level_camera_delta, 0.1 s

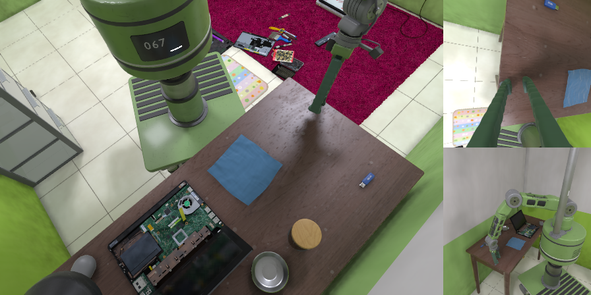R 269 766 533, -18 95 -27, -50 -33 -80, 34. Camera 803, -8 89 44, 100 9 0

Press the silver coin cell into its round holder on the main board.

R509497510494509505508
